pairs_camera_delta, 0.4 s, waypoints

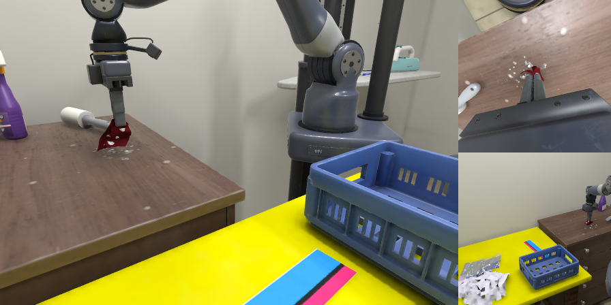R -233 -70 603, 0 94 35, 53 29 -80, 2. Camera 1027, 0 -94 -35

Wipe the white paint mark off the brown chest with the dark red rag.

position x=+4 y=+21 z=+31 rotation rx=+0.4 ry=-0.2 rz=+0.1 grip=-2
